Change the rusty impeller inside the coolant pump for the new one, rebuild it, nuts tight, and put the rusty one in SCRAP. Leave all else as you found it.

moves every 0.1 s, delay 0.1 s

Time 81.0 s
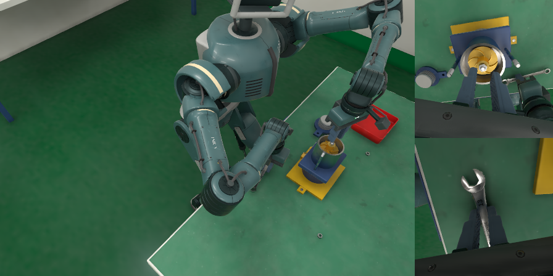C552 R553726393500600500585500447013e510656333 L598675389499600500410499456022e631614456

hold
hold
hold
R500500500
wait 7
R500500500500500500517 L501509501500497500500
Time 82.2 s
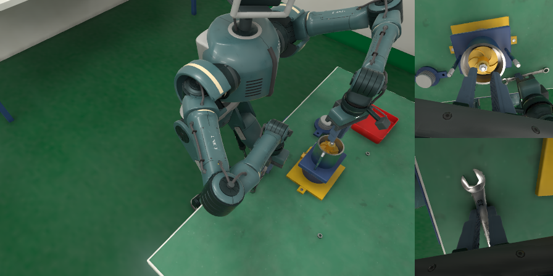C552 R553726393500600500584500446013e510656333 L598675389499600500410499456022e631614456

R500498500 L501517501500494499500
R500488499 L500519501500495500500
R500476497499500500540 L500515500500498500479
R499463492500502500540 L500509500500499500500
R497454484500503500540
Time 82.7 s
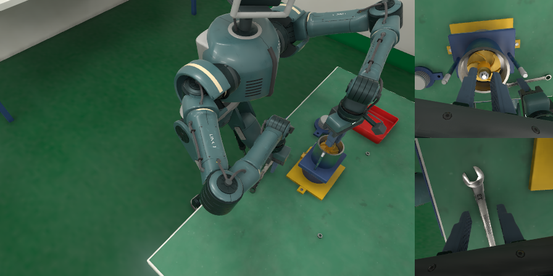C552 R553717391500600500584500446048e507651332 L598682389500600500413499451013e632617455

R495452473500504500540
R493456464500504501540
R492459459500505501534
R491460457500505500500
R491460457500505500500
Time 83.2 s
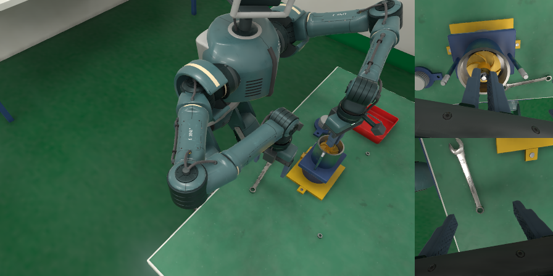C552 R550694374500600500579500439093e486641332 L598682389500600500413500451012e632617455

R491460457500505500500e468489507
R492461457500504501500
R492463459500504501500
R493469465500503500500
R495475473499502500500
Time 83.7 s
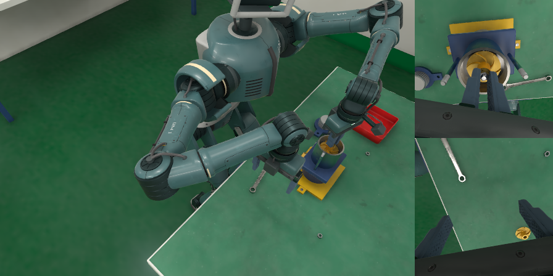C552 R545675352500600501575500434100e473637335 L598682389500600500413500451012e632617455

R498486485
hold
R500500499
hold
L500500500500496500500
L500500500501477500500e496493500
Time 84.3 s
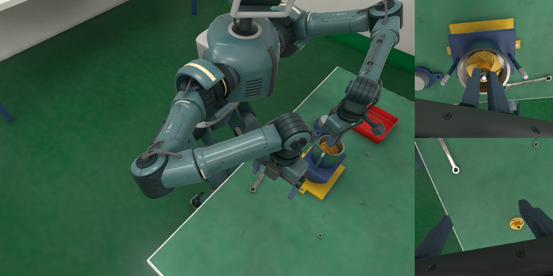C552 R545671348500600500574500433100e473637335 L598682389500600500413500450012e632617455

L500500500501457500500
L500500500501445500500e491485501
L500500500500443500500
L500500500501442500500e490484501
L500500501501442500500
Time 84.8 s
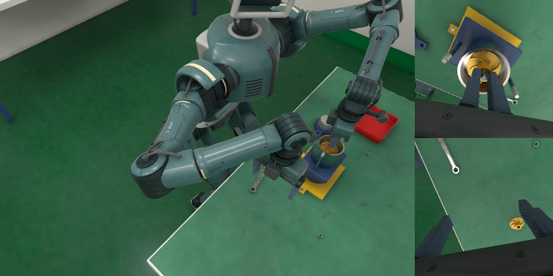C552 R545671348500600500574500433100e473637335 L598682389500600500477500403012e628611456

L500501501501442500500e488484500
L500501501501443500500
L500501501501443500500e485483499
L500501501501443500500
L500501501501442500500
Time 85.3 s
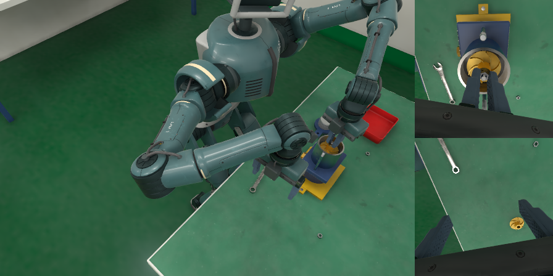C552 R545671348500600500574500433100e473637335 L598682389500600500571500430012e622602456

L500501501501442500500
L500501501501442500500e496498499
L500501501501443501500
L500501501501443501500e500500500
L500501501501442500500e501501499
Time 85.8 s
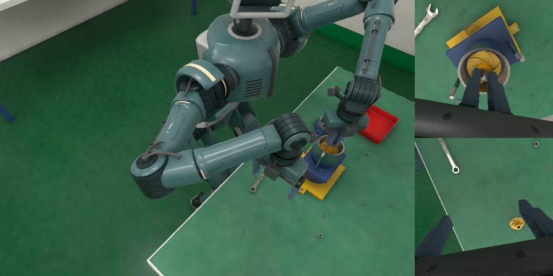C552 R545671348500600500574500433100e473637335 L598682389500600500597500525012e619600456

L500501501501442500500e503503500
L500501501501443501500e501501500
L500501501501442501500e501500500
L500501501501443500500e502502500
L500501501501442500500e500500500
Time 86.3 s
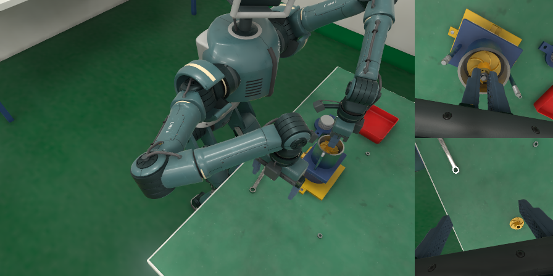C552 R545671348500600500574500433100e473637335 L598682389500600500529500596012e619600456

L500501501501442500500e498498500
L500501501501443500500
L500501501500447500500
L500501501500465500500
hold
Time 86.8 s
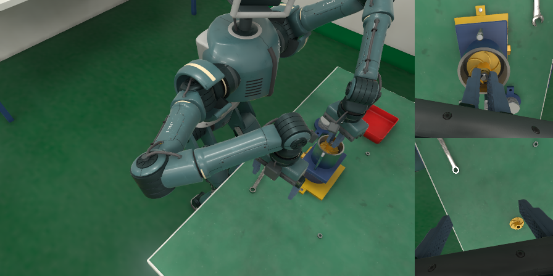C552 R545671348500600500574500433100e473637335 L598682389500600499437500578012e616597456

L500501501501498500500
hold
hold
L500501500500511500510
L500501500500524500509
